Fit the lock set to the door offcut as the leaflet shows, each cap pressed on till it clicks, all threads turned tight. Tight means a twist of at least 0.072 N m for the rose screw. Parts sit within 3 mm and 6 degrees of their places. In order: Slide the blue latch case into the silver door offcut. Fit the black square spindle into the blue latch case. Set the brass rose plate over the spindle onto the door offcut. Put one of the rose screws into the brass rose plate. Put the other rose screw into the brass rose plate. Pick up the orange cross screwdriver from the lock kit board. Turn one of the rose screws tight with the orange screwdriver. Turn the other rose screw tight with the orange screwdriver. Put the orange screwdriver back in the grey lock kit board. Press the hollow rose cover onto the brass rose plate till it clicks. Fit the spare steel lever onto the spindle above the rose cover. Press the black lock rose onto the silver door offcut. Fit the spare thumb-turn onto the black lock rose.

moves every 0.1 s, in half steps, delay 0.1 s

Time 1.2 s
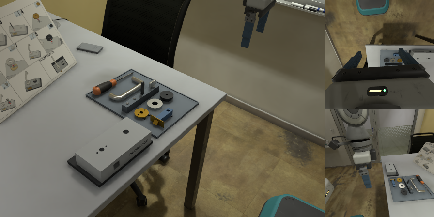C539 R568600454500600500446500416110e637485426

hold
B500500503
B502500510
B503500522
B505500537
R499500499 B506501552
R500500497 B509501566
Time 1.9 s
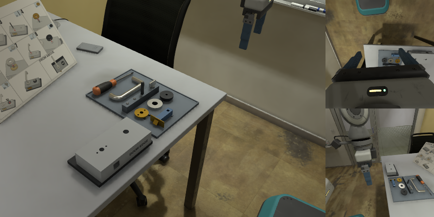C539 R566600451500600500450500413110e636485426

B510502578
R500500497 B511502589
B512503599
B514505606
B514505608
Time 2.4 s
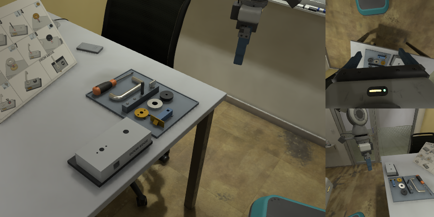C539 R553600426500600500473500404110e627485419

R501498501 B514506610
R503498500 B515510604
B514510597
B510508595
B512512586
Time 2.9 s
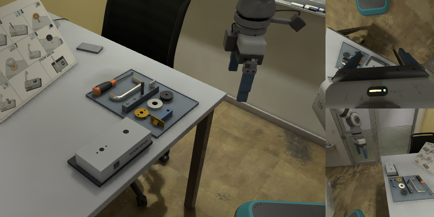C539 R548601393501600500503500400110e621485410

B513517570
B510513560
B509513557
R503496506 B510517541
B507516531
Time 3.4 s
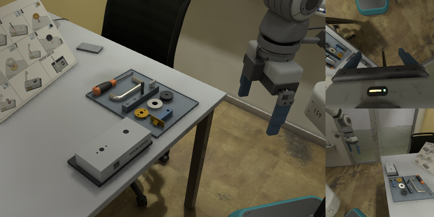C539 R552600367500600500527500404110e618485400

B505515525
B502517513
R497502497 B501517505
B506517504
B514518502
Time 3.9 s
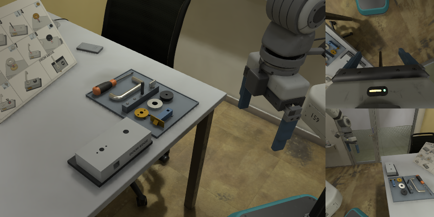C539 R551600360500600500533500406110e616485397

B523517494
B530516487
B537515484
B542514483
B546513482
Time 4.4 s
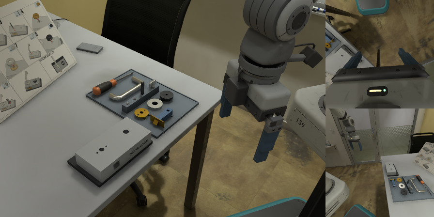C539 R539600352500600500536500407110e605485391

B548513482
B549512482
R500500500 B548512482
B545511481
B540510481
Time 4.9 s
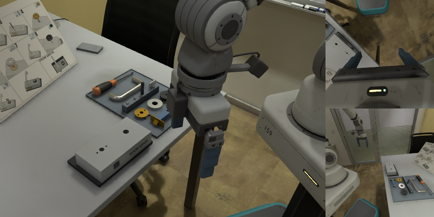C539 R515600343500600500536500407110e581485382

B535510481
B528510481
B520510481
B511509481
hold
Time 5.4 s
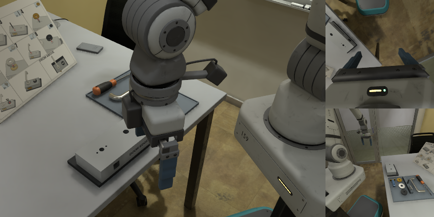C539 R501600338500600500536500407110e566485376

hold
hold
hold
hold
hold
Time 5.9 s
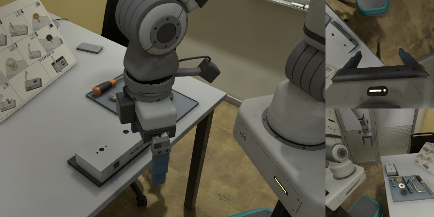C539 R499600340500600500533500406110e564485377

hold
hold
R500494518500514500460 B500500500
R502486541500530500460
R502476568500552500460
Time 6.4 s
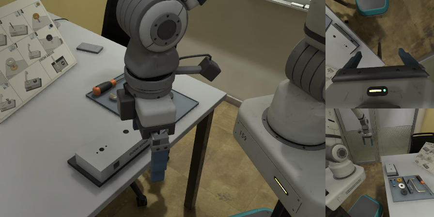C539 R499599343500600500524500403105e565484378

R505468590500568500460
R506464602500578500460
R504468606500580500463
R504470606501580499500
R504472606501580499500
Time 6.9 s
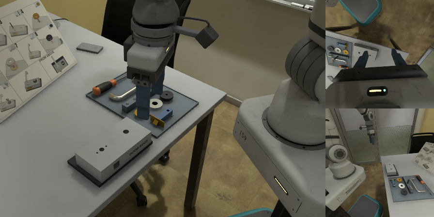C539 R500591369500600499458499409060e577482387

R504476606501582499500
R504478606503582500500
R504482606503580500500
R504486606503580500500
R501490606501580499500
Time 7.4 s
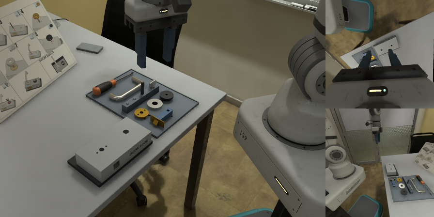C539 R500585396500600499409500460050e582482390

R501492606501580499500
R503494608500582500500
R504498606501582501500
R503500605503580500500
R501502601501576499500
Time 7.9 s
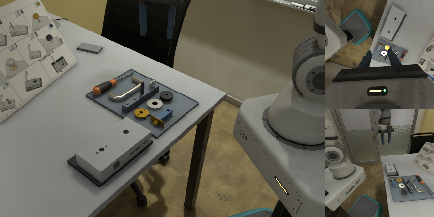C539 R501584421500600499403500524050e579482392

R501502582501560499500
R501502558501542499500
R501500528503522500500
hold
hold
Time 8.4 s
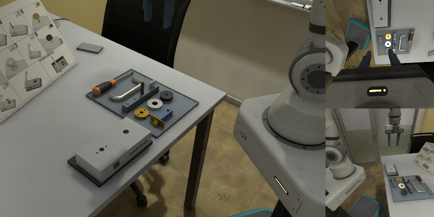C539 R501584436500600500420500560050e574483396

hold
R499500501
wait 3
R500502500
R500508500e499508501
R500516500e500516500
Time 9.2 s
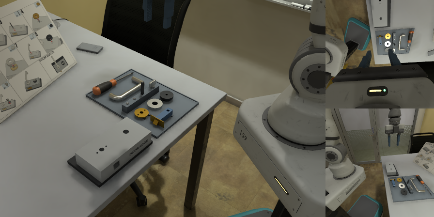C539 R501585436500600500420500560050e573483396

R500524500e500526500
R500530500e500534500
R500538500e500540500
R500546500e499544501
R500554500e494544503
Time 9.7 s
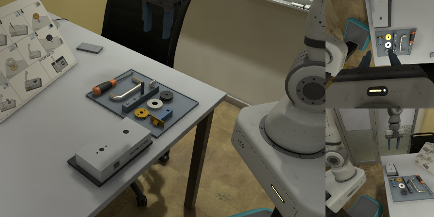C539 R501593436500600500420500560050e573490397

R500552500e497544503
R500546500e499544501
R501542499e500544500
R501542499e500542500
R500540500e500542500
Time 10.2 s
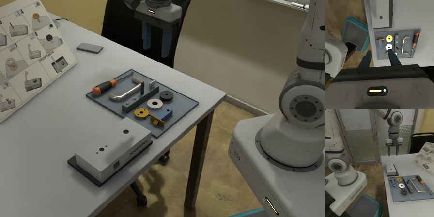C539 R501606436500600500420500560050e573501397

R500542500e499542501
R500542500e500542500
R500540500e500542500
R500538500e500542500
R500538500e500542500
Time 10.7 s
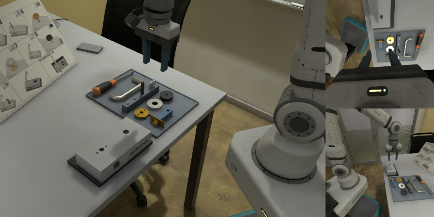C539 R501616436500600500420500560050e573512397

R500544500e499542501
R500544500e499542501
R500542500e500542500
R500538500e501542499
R500538500e501542499
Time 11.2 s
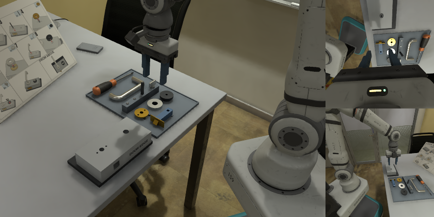C539 R501627436500600500420500560050e572523397

R500542500e500542500
R500542500e500542500
R500544500e499542501
R500540500e500542500
R500540500e500542500
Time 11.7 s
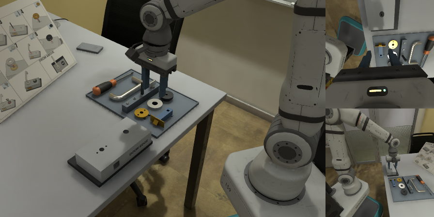C539 R501638436500600500420500560050e573533397

R500540500e500542500
R500542500e500542500
R500542500e500542500
R500542500e500542500
R500540500e500542500
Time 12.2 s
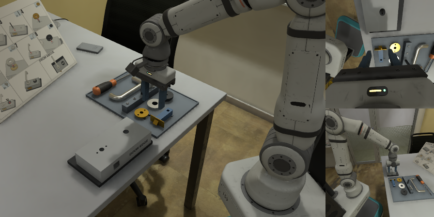C539 R501649436500600500420500560050e573544397

R500540500e500542500
R500540500e500542500
R500538500e501542499
R500532500e504542499
R500524500e506534497
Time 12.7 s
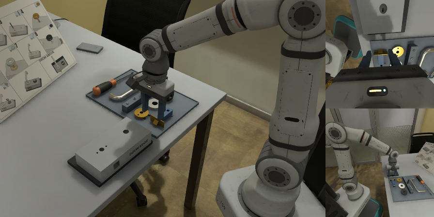C539 R501660436500600500420500560050e573557397

R500514500e503522497
R500506500
hold
hold
R503506503500500500482
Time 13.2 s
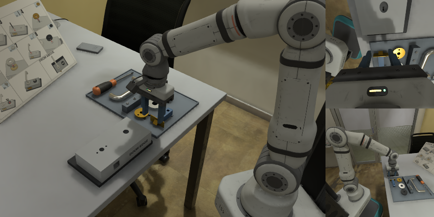C539 R501662436500600500420500560050e574560396

R504512507500502500500
R505520512
R506526513500502500500
R505532509
R503534503
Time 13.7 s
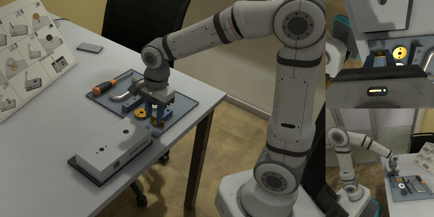C539 R502666438500600500421500561032e572560398

R501530501
R503522503
R504514504
R504508504
hold
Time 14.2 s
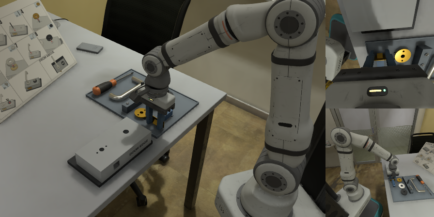C539 R502672439500600500421500561032e569561400

hold
R500500500500500500468
hold
hold
hold
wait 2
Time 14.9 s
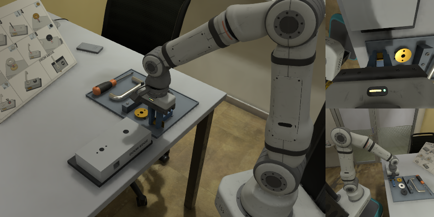C539 R503672439500600500421500561016e569561400

hold
hold
R500488500
R500474497
R499454487500488500500
R497442470500472500500
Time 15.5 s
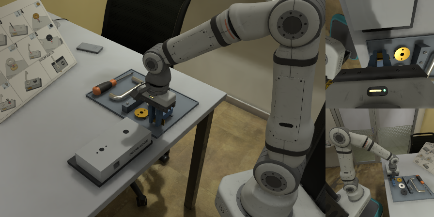C539 R503667438500600500419500559015e572560398

R499438448500452500500
R497444430500436500500
R496450420499428499500
R496456418499426499500
R496462418500424500500
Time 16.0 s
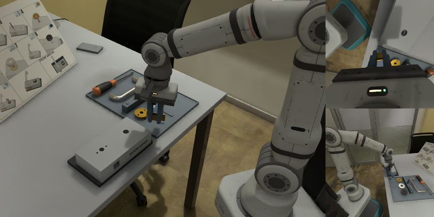C539 R502655423500600500401500514015e581559392

R496466418500424500500
R496468418499424499500
R495472419499424499500
R495476419499426499500
R496480423499430501500
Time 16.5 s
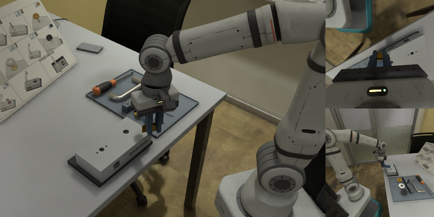C539 R501646400501600501418501443015e589559389

R498484438499444501500
R498488456499460501500
R497494479499480499500
R499498493
R500500500500500500500
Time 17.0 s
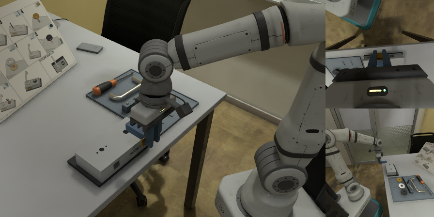C539 R501643390500600500439500421015e591559389

hold
hold
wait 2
R496516487
R490536471
R483562451
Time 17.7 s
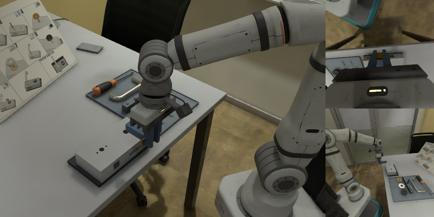C539 R501645388500600500439500421015e589559389

R481582439
R482592447
R485584465
R488560487
R492534497
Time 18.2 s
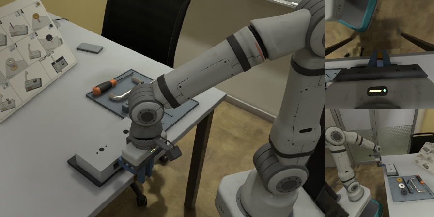C539 R497664377501600500439501421015e577559388

R496514501
hold
hold
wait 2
R499498501
R496498504
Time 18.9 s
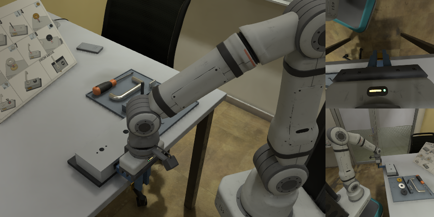C539 R496669377500600500439500421015e573560387

R493500507
R493500507
R491500508
R491498508
R491498508
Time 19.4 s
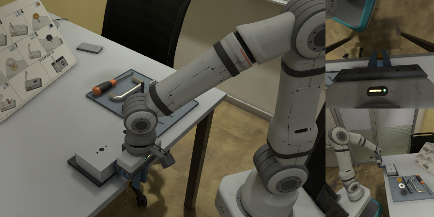C539 R494669378500600500439500421015e572560388

R491498508
R491500508
R491500508
R491500508
R491498508
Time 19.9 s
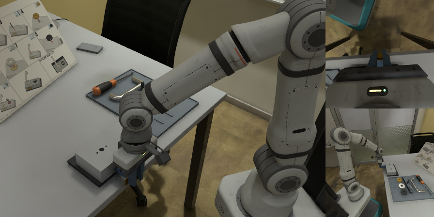C539 R491669380500600500439500421015e570560388

R490498509
R490498509
R491500508
R493500507
R491500508
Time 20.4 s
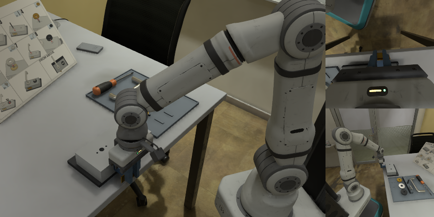C539 R489669382500600500439500421015e568561388

R490498509
R491498508
R491498508
R491500508
R491500508
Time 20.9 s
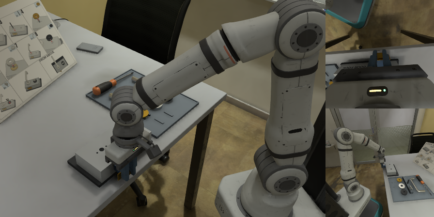C539 R486669384500600500439500421015e566561388

R491500508
R491498508
R491498508
R491498508
R490500509
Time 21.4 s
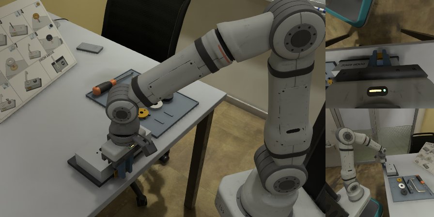C539 R484669386500600500439500421015e564562389

R491500508
R491500508
R491498508
R491498508
R491498508
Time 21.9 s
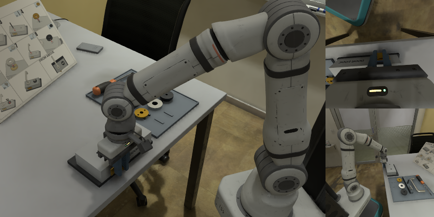C539 R481669388500600500439500421015e562562389

R492500509
R494500508
R500500500
hold
hold
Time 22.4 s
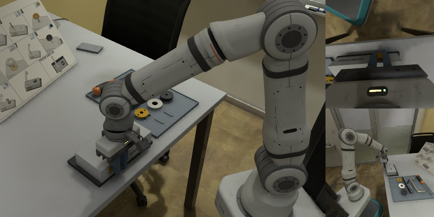C539 R480669389500600500439500421015e560562389

hold
hold
hold
R501500501500500500515
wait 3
R500498500
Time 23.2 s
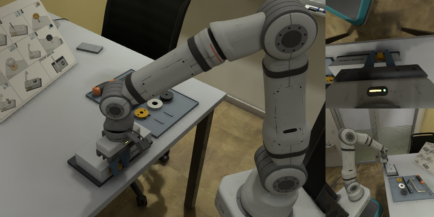C539 R481669389500600500439500421030e561562389

R503490497
R506478495
R512460505
R516442524
R517440558
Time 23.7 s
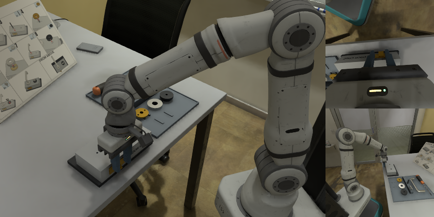C539 R482663389500600500439500421030e564562389

R513448590
R512462615
R513472625
R514478627
R513480628
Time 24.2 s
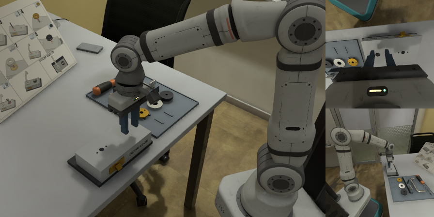C539 R485652415500600499439499421030e570560393

R513482628
R514484630
R514488630
R514492630
R511498627
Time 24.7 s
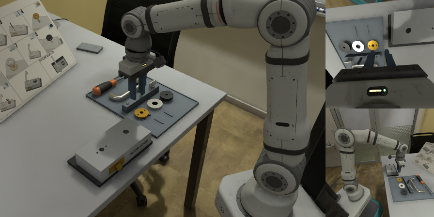C539 R489647452500600499439499421030e564563404

R512504621
R509508597
R506512564
R503508530
hold
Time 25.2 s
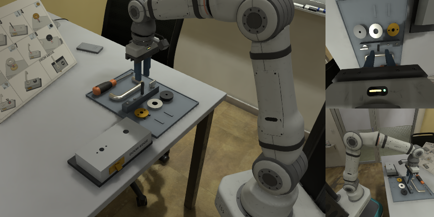C539 R490649472500600499439500421030e559566413

hold
R500500500
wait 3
R500510500500500500492
R501520501
R500530503
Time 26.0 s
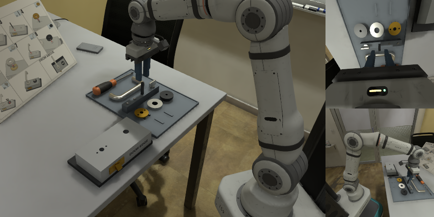C539 R490650473500600500439500421022e558566414

R500534503
R500536500
R501530499
R500518500
R500510500
